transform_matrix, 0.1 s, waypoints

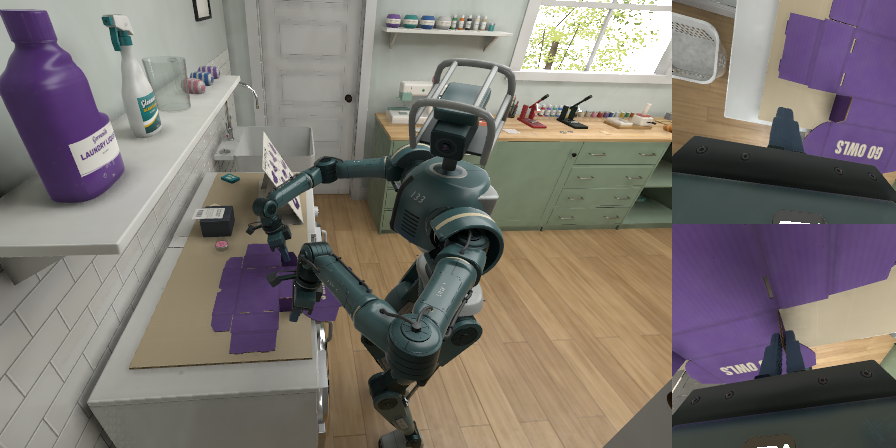R 485 -115 906, -29 1 -96, 2 -100 -1, 7. L 449 217 977, 26 0 -96, 1 -100 1, 0. Base. Camera 415 829 1671, -9 -83 -55, -100 8 4
right matrix: 0.957 0.019 -0.289 0.485 0.021 -1.000 0.006 -0.115 -0.289 -0.012 -0.957 0.906; gripper: 0.007
left matrix: 0.964 0.013 0.265 0.449 0.014 -1.000 -0.005 0.217 0.265 0.009 -0.964 0.977; gripper: 0.000
base: 0.000 0.000 0.000

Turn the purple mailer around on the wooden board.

right matrix: 0.961 0.009 -0.277 0.485 0.012 -1.000 0.009 -0.115 -0.277 -0.012 -0.961 0.908; gripper: 0.000
left matrix: 0.964 0.014 0.264 0.449 0.019 -1.000 -0.018 0.217 0.264 0.023 -0.964 0.977
base: 0.000 -0.001 0.000
